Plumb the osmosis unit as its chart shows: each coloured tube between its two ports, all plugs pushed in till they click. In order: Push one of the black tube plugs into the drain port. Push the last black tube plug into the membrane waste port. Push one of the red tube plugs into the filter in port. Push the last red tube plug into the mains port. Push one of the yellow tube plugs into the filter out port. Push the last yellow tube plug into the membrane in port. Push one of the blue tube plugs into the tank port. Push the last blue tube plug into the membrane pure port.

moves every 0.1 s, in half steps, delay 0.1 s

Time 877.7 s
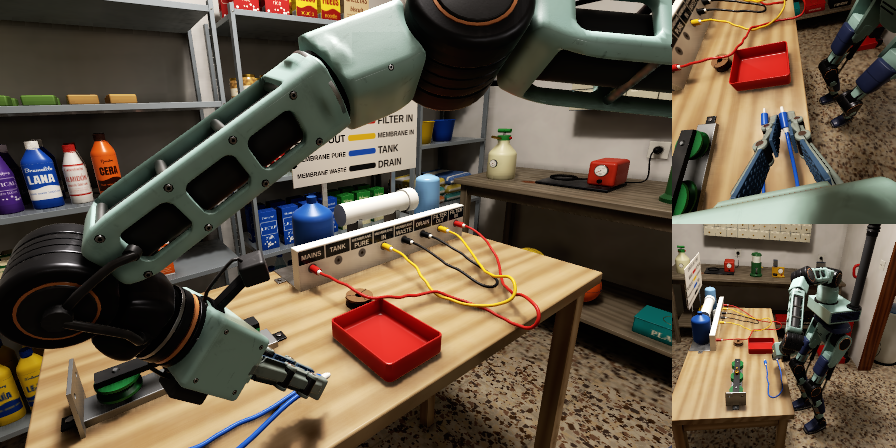C518 R485571335545573551575500434014e526482327

R491472539500452500500
R503476564500452500500
R514480585500456500500
R521484598500458500500
R529490602498462500500
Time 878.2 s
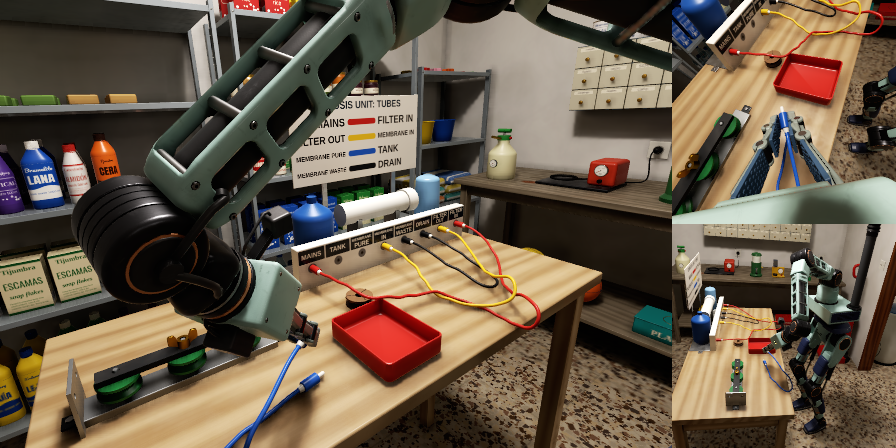C518 R486565353519572566596500472014e535461337

R533494605498466500500
R535498607500468500500
R535502605500468500500
R535504603500468502500e554460554
R535506601500470502500
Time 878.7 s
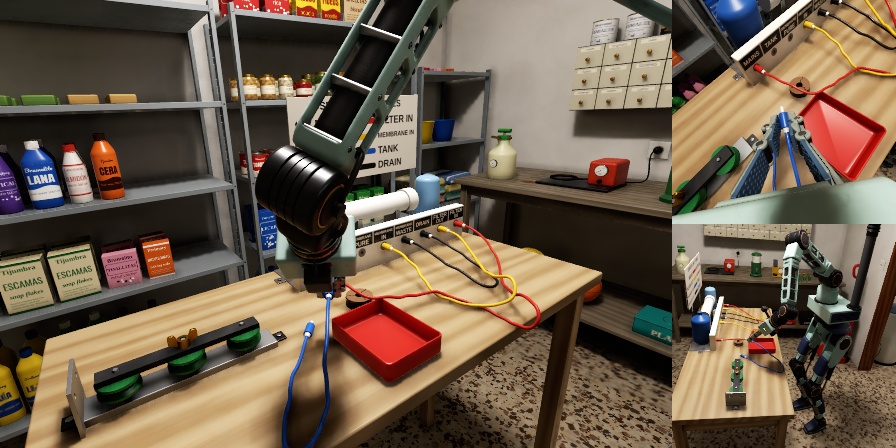C518 R495565382497572569600500504014e550447352

R537510603500468500500
R535512603500466500500e558480558
R533516601500462502500e562488565
R531520600500458502500e560496562
R522522582500460502500e554504558
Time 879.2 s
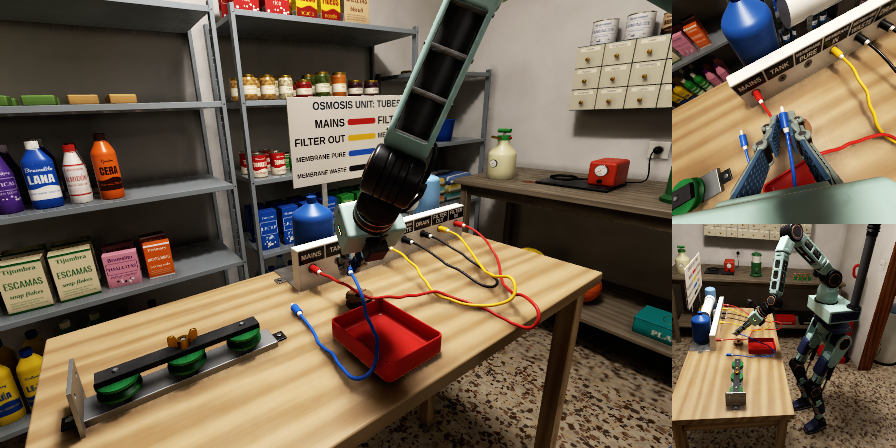C518 R506570412472572563591500541014e565442368

R515524567500464500500
R507522549502472500500
R502518534502482502500
R494510524500490502500
R493506516
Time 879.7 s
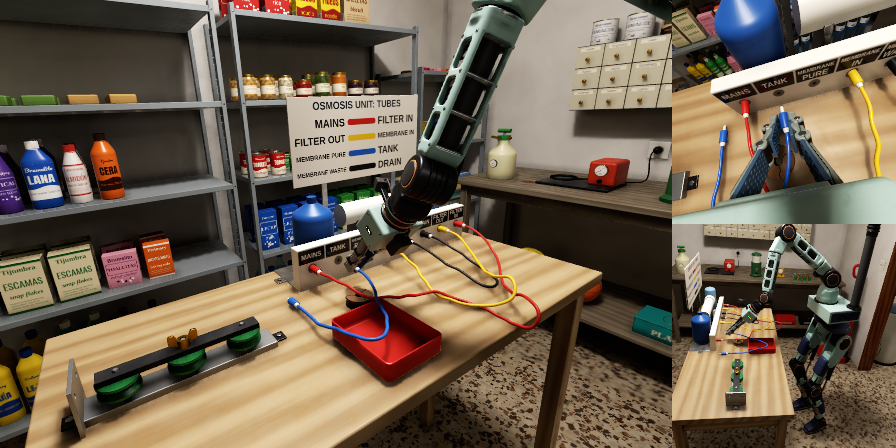C518 R507574422460572557582500557014e574446379

R493504510
R495500508
R496498506
hold
R500500500
